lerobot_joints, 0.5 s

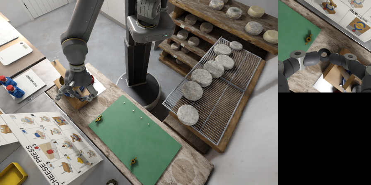R joints 46 28 -10 107 18 30 36, 456 -485 223, 31 -23 -92, -48 -88 6, 16, tips 0 -22 158, 30 105 172, 0 18 160, -30 104 172. Torso joints 906. Base. Camera 827 -331 856, -44 19 -88, 31 95 5
{"j1.pos": 45.8, "j2.pos": 28.4, "j3.pos": -9.5, "j4.pos": 106.7, "j5.pos": 17.7, "j6.pos": 29.9, "j7.pos": 35.8, "grip.pos": 11, "thumb_x.pos": 0.0, "thumb_y.pos": -21.5, "thumb_z.pos": 158.0, "index_x.pos": 30.3, "index_y.pos": 104.9, "index_z.pos": 171.6, "middle_x.pos": 0.0, "middle_y.pos": 18.1, "middle_z.pos": 160.4, "ring_x.pos": -30.3, "ring_y.pos": 103.9, "ring_z.pos": 171.6, "t1.pos": 906.3, "forward.pos": 0.0, "left.pos": 0.0, "turn_left.pos": 0.0}

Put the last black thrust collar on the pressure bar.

{"j1.pos": 58.6, "j2.pos": 24.6, "j3.pos": -9.2, "j4.pos": 107.6, "j5.pos": 19.1, "j6.pos": 35.5, "j7.pos": 22.4, "grip.pos": 1, "thumb_x.pos": 0.0, "thumb_y.pos": -19.5, "thumb_z.pos": 156.9, "index_x.pos": 30.3, "index_y.pos": 104.5, "index_z.pos": 171.9, "middle_x.pos": 0.0, "middle_y.pos": 14.1, "middle_z.pos": 158.4, "ring_x.pos": -30.3, "ring_y.pos": 104.1, "ring_z.pos": 171.4, "t1.pos": 906.3, "forward.pos": 0.0, "left.pos": 0.0, "turn_left.pos": 0.0}
